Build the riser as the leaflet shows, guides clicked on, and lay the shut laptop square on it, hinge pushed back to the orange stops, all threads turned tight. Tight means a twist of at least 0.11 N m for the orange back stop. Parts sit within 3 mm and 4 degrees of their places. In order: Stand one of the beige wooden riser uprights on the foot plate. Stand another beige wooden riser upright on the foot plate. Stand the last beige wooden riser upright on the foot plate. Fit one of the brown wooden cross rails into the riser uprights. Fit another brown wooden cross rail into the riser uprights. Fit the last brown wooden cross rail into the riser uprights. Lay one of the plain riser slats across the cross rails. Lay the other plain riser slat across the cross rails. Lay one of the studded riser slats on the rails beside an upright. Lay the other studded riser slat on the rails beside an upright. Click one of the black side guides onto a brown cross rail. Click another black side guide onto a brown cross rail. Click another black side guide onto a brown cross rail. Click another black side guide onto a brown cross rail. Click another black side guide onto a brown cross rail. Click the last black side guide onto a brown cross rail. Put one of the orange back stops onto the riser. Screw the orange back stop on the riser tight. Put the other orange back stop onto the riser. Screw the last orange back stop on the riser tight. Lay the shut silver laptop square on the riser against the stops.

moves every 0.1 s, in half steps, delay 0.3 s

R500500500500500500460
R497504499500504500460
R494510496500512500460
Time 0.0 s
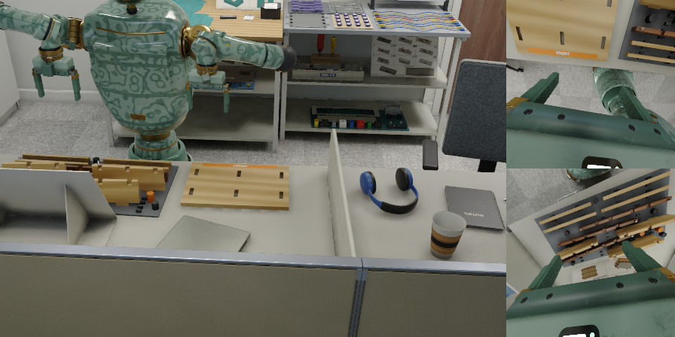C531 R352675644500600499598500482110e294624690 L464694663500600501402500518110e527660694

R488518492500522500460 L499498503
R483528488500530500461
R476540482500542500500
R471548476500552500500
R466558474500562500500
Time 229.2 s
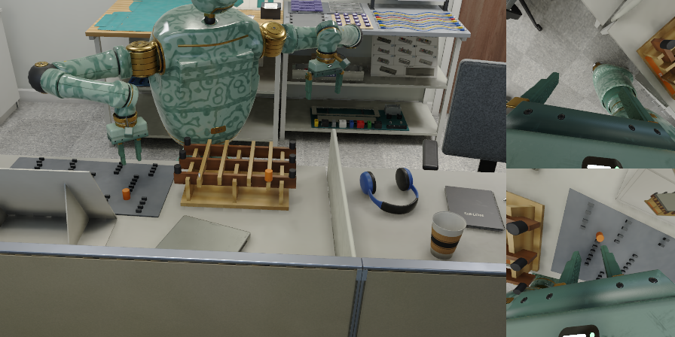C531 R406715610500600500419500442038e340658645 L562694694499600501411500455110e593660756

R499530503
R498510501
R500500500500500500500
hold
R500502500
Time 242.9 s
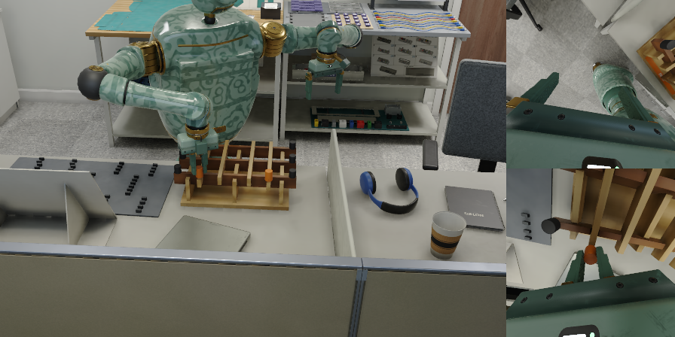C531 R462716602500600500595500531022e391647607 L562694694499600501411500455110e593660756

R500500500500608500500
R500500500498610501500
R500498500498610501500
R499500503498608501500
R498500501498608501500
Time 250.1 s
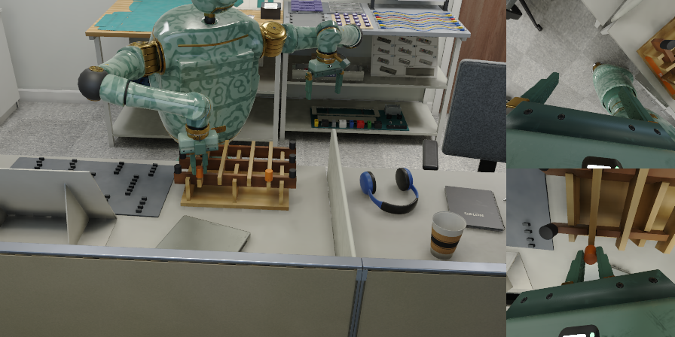C531 R462717602500600500600500506022e391649607 L562694694499600501411500455110e593660756

R501500502498610501500
R500500500498608501500
R500500500498608501500
R498500501498608501500
R499500503498608501500
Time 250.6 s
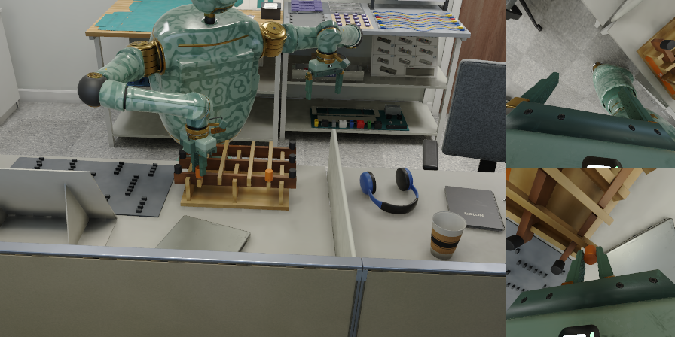C531 R462717602500600500558500419022e390653607 L562694694499600501411500455110e593660756

R499500503498608501500
R501500502498610501500
R501500502500610500500
R501500502500608500500
R501500502500608500500
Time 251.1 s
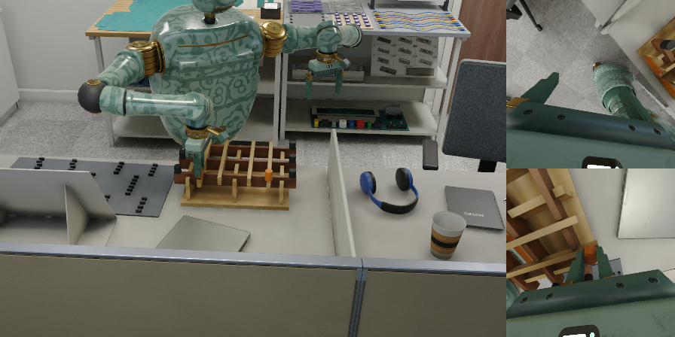C531 R462717602500600500463500407021e389658607 L562694694499600501411500455110e593660756

R501500502500608500500
R499500503501608502500
R499500503501608502500
R501500502500610500500
R501500502500610500500
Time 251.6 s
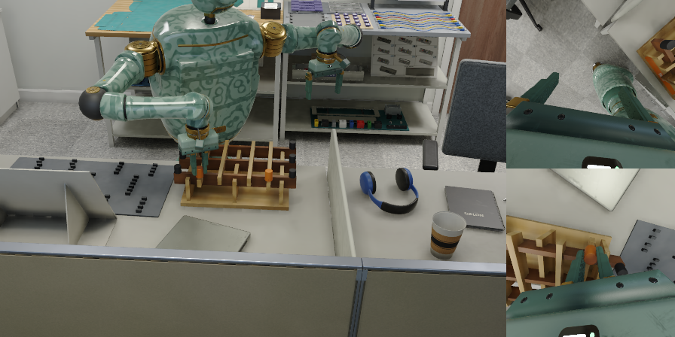C531 R462717602500600500402500482021e389664607 L562694694499600501411500455110e593660756

R500500500500608500500
R498500501500608500500
R500500500500608500500
R501500502500608500500
R501500502500608500500
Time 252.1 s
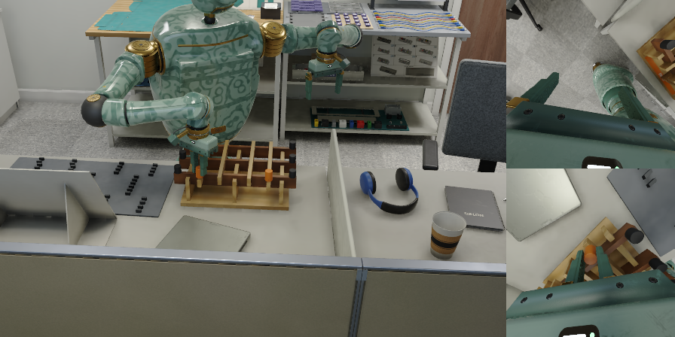C531 R462717602500600500432500573021e390670608 L562694694499600501411500455110e593660756

R499500503500584500500
R498500501500542500500
R500500500500512500500
hold
hold
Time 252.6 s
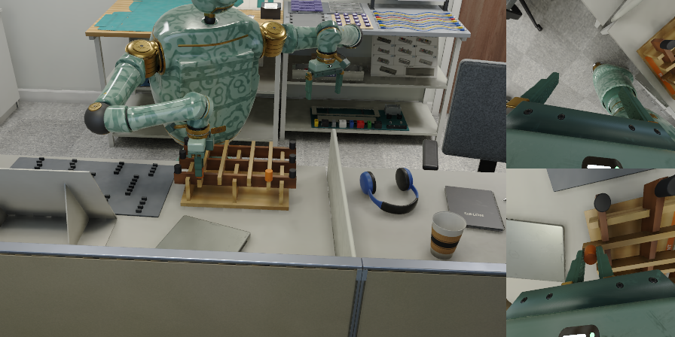C531 R462717602500600500513500599021e391676609 L562694694499600501411500455110e593660756

R500500500500500500510
R500500500500500500509
hold
hold
R499498503500476500500
